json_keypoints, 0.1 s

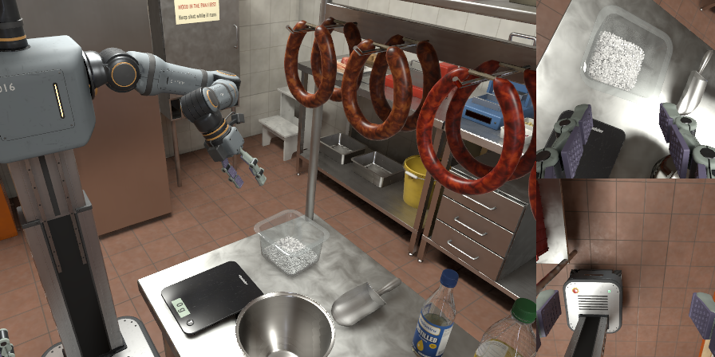R 642 -216 240, 0 0 -100, 0 -100 0, 106. L 405 408 273, 21 44 -88, 81 42 40, 60. Camera 1192 -67 823, -71 48 -51, 55 83 2
{"right": {"points": [642.4, -215.3, 360.1, 642.1, -152.6, 240.0, 642.2, -278.5, 240.2]}, "left": {"points": [380.0, 355.9, 378.3, 437.7, 425.2, 289.4, 372.2, 391.4, 257.0]}}

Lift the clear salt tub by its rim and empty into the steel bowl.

{"right": {"points": [642.1, -215.2, 360.3, 641.9, -152.4, 240.2, 642.0, -278.4, 240.4]}, "left": {"points": [372.1, 364.1, 353.7, 431.6, 442.7, 274.3, 362.5, 419.5, 240.3]}}
